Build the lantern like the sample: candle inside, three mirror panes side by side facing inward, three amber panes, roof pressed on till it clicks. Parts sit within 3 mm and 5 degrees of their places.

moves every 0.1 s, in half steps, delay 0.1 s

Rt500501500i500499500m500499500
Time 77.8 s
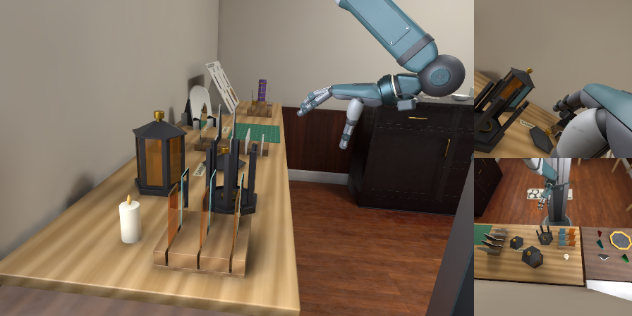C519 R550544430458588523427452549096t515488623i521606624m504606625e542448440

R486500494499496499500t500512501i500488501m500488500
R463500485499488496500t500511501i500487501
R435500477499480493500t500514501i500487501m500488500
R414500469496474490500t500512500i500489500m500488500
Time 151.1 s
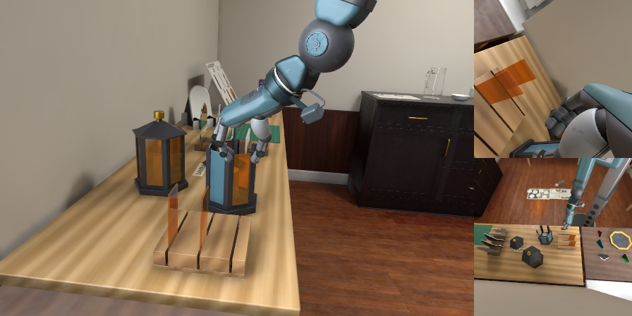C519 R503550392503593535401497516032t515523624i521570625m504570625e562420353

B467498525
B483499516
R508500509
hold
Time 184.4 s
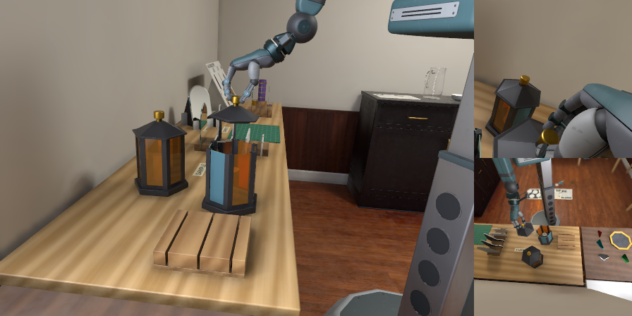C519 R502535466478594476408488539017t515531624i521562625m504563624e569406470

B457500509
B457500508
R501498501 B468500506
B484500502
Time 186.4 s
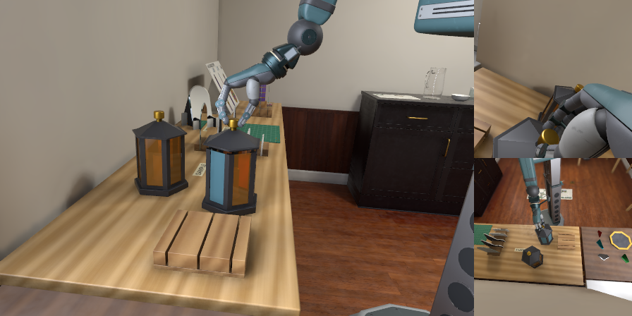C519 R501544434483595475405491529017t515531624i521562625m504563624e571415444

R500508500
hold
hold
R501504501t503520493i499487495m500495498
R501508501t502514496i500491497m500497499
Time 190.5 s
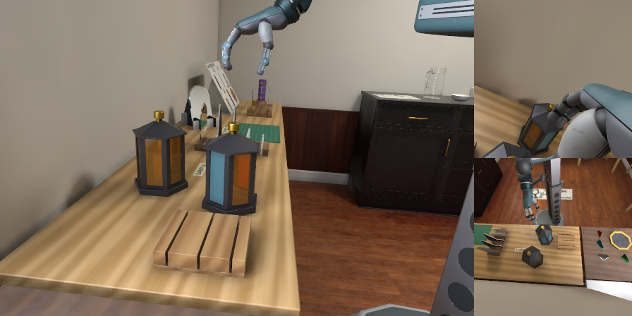C519 R506512440481595475406490533060t516509624i522584626m504584625e585390447

hold
hold
hold
R503500500500500500500
hold
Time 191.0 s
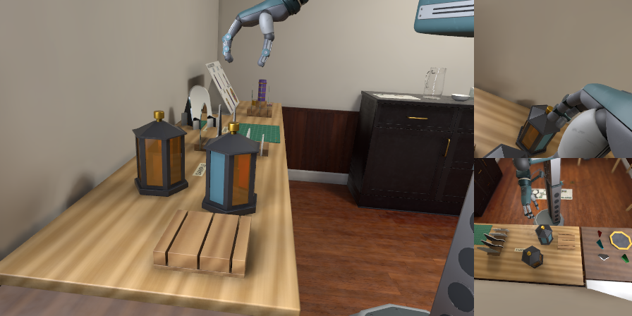C519 R506509441482595475406491533060t516509624i522584626m504584625e588387447

R500500500
hold
hold
hold
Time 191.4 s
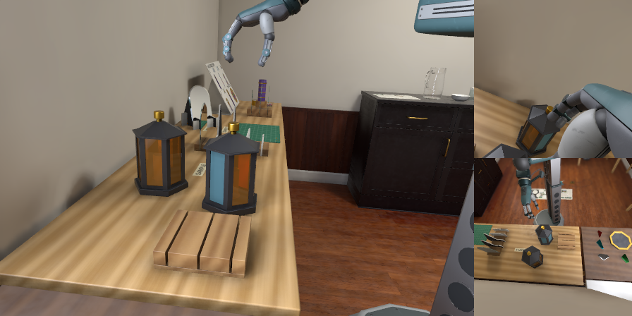C519 R506509441482595475406491533060t516509624i522584626m504584625e588387447

hold
hold
hold
hold
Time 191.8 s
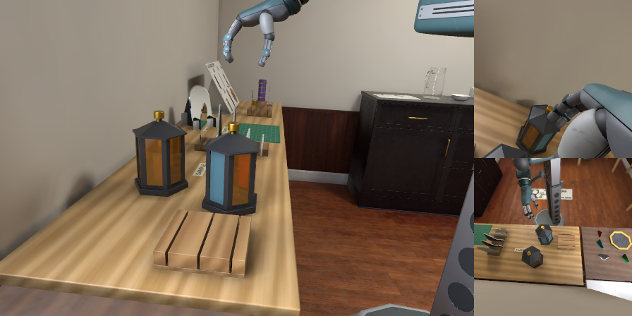C519 R506509441482595475406491533060t516509624i522584626m504584625e588387447

hold
hold
hold
hold
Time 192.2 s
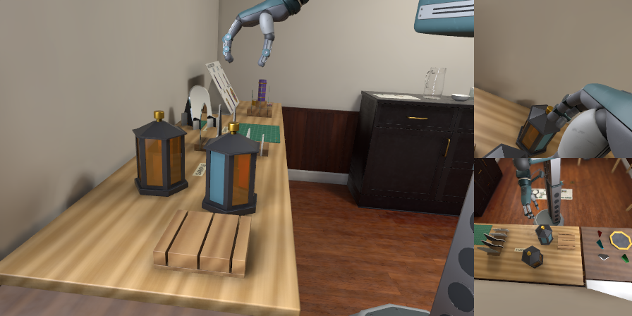C519 R506509441482595475406491533060t516509624i522584626m504584625e588387447

done
